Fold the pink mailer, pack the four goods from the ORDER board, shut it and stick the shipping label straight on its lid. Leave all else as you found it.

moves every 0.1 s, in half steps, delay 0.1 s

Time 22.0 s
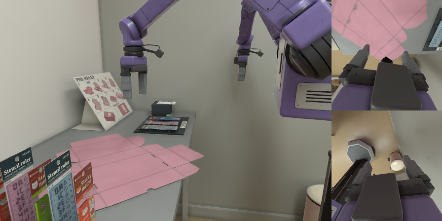C514 R608533567500600500539500592094e593435497 L473534442500600500539500592094e533447393

hold
L503504500
L513514499498504496500
L528534499495512489500e479514492
L548558498493520480500e460528483
L566578499490530473500e442542475
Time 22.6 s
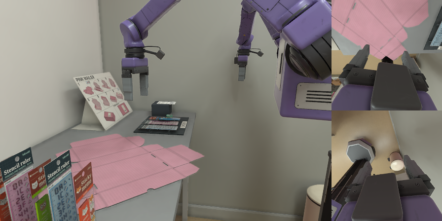C514 R608533567500600500539500592094e593436497 L475536442502600499542500591094e533447393

L581588498491538468500e431556469
L591590497493544465500e425568460
L594584497498550466500e421584449
L584574497501552471500e422596440
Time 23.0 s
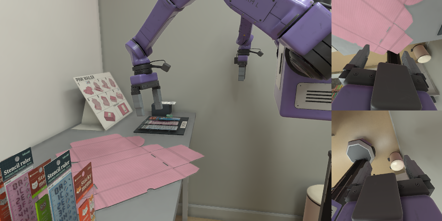C514 R607533567500600500539500592094e593436497 L490552442521597490562494578094e519459386

L565560496508550479500e426606431
L539546494515544486500e435614423
L508534489520538497500e447616414
L477524483522528507500e460616409
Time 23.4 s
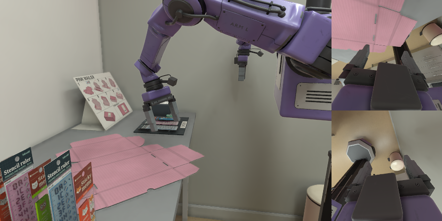C514 R608533567500600500539500592094e593436497 L500562441529595487579484559094e509473377

L447516474521518515500e475610405
L425512460518508523500e487602409
Re498500499 L412508448514500528500e498590412
L406504439510494530500e506572420
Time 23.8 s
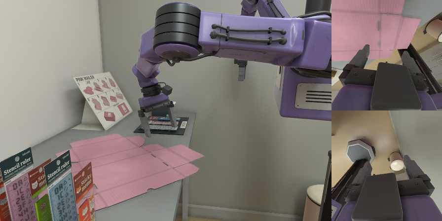C514 R608533567500600500539500592094e593436497 L492565436520598496588484546094e504496357

L411500435507492528500e511560431
L423498439502490524500e514544441
L441498449500492520500e512532457
L462498464498494513500e508522476
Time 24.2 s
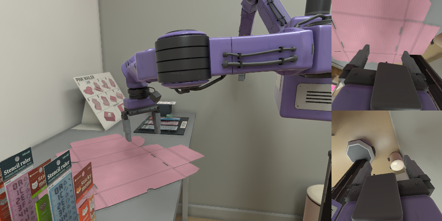C514 R607533567500600500539500592094e593436497 L477565425504600500587496549094e506505347

Le505512486
hold
hold
hold
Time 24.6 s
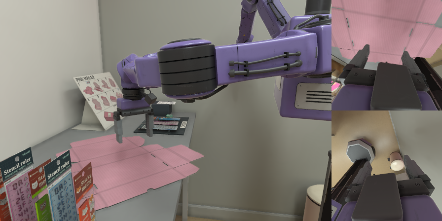C514 R608533567500600500539500592094e593436497 L474565422500600500586500551094e507506345

L500500500
R495502496498500499500
R488508493498502496500e497502500
R477516491496504492500e494504501
R466524485494506488500e490506503
R455530480492508484500e485508504
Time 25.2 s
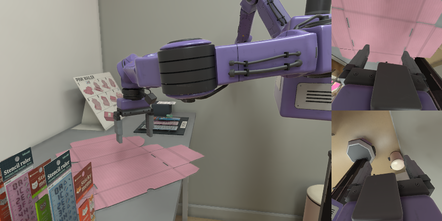C514 R605535566503600498540500591094e592436497 L474565422500600500586500551094e507506345

R446536473491510481500e480512503
R436542465493512480500e479514502
R426550458495512476500e476516502
R419554451497514473500e473518503
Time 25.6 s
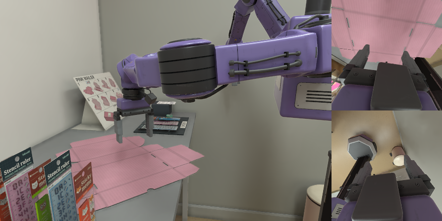C514 R596542561514599493546500589094e588438497 L474565422500600499586500551094e507506345

R413558443503514472500e472518501
R407560434507512473500e470520500
R398562425512512477500e471522499
R394562415514512481500e470524498
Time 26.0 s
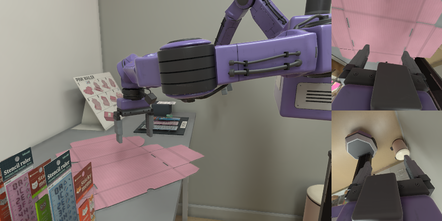C514 R581551551530595494551489585094e583442497 L474565422500600499586500551094e507506345

R389562404518512486500e470524498
R386560392522512491500e471524496
R386558379524512498500e474522495
R385552366522512507500e475522494
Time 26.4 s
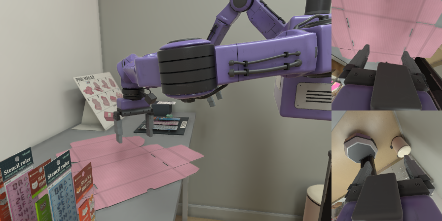C514 R562562535539592502555475579094e577446496 L474565422500600499586500551094e507506345

R388544356521512513500e476522495
R390536345516514519500e478520493
R397528340512516524500e479520495
R403518335509518529500e482518494
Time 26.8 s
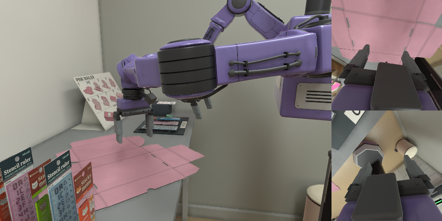C514 R543570510533594511563470572094e573450494 L474565422500600499586500551094e507506345

R413508334503520530500e484518495
R422498339499522529500e485516497
R434488347494522528500e488514496
R444482357493522527500e490512497
